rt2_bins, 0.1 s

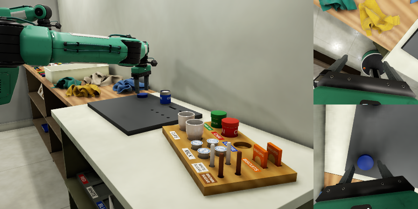R 772 -124 57, 0 0 -100, -99 -10 0, 70. L 517 289 241, 0 0 -100, 0 -100 0, 110. Base. Camera -272 -1045 378, 75 60 -28, 62 -79 -2

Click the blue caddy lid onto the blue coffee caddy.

0 128 128 123 128 128 128 92 128 128 128 128 128 128 0 128 128 128
